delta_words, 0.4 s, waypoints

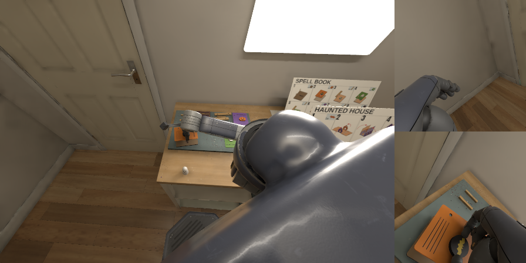R -56 560 422, -1 100 -4, -15 4 99, 17, tips 17 24 107, 17 68 108, 6 45 63, -10 42 56, -22 41 51. L -478 329 -125, -14 93 34, 91 25 -32, 96, tips 15 12 123, 21 -106 124, 4 -106 125, -13 -107 122, -28 -104 102. Base. Head -41 52. Camera 627, 0 79 62, 100 0 0

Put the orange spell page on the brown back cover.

R down 3 near 1 close 15t500504498i501493497m500500500r499500501l501499501 B500500500 E500500
